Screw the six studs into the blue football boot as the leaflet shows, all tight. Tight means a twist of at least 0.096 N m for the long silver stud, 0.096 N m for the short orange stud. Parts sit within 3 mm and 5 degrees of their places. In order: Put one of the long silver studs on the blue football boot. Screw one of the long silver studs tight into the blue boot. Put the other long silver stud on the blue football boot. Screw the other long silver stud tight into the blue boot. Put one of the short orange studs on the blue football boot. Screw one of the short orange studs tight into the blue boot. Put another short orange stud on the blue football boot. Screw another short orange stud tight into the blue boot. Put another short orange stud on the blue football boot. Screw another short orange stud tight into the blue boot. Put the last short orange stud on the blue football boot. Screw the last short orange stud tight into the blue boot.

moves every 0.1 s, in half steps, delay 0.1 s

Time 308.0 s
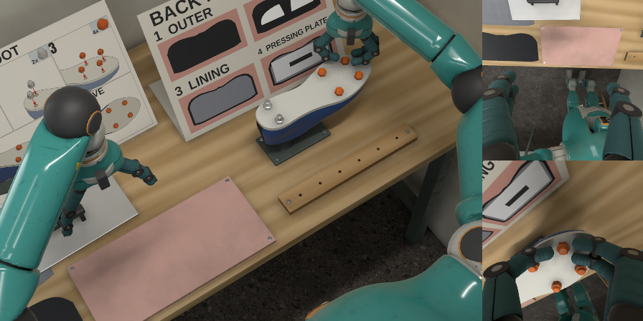C558 R543813504500600500600500497022t500480629i512520630m488519631e596774454 L440758396500600500586500551126t500575645i512426647m488426647e415734334

R500494500t500501500
R500486500
R500482500
R500488500
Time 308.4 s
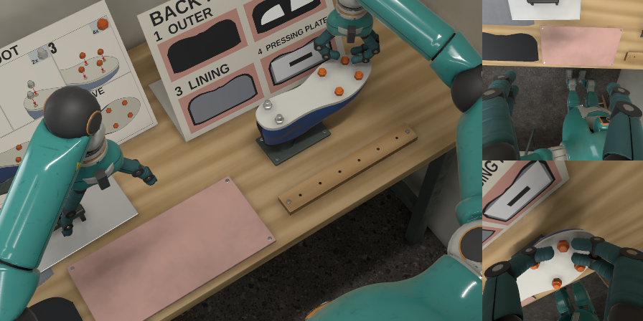C558 R543811504500600500600500497021t500480629i512519630m488519631e595773454 L440758396500600500586500551126t500575645i512426647m488426647e415734334

R500496500
hold
hold
R500488500t500495500i500504500m500504500
R500474500t500487501i500513500m500513500e498476499
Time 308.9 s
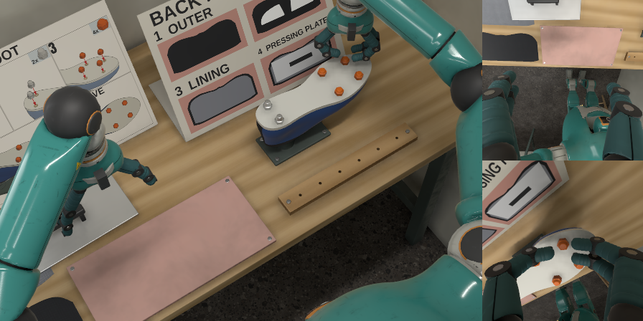C558 R543809504500600500600500497021t500481629i512519630m488519631e595772454 L440758396500600500586500551126t500575645i512426647m488426647e415734334

R501450496t500485503i500515503m500515503e501458496
R507430490m500511503e509444492
R520434470e530446491
R530452451i500502501e555456486
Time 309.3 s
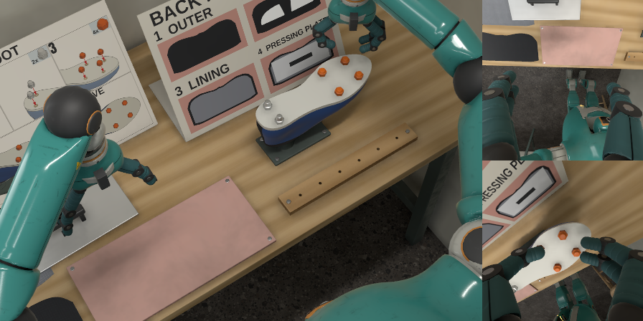C558 R544799504500600500600500497049t500466632i512533633m488533633e595764454 L440757396500600500586500551126t500575645i512426647m488426647e415734334

R534470444e567464481
R532480449e560466475
R524492462e543482484
R514498475e524494491
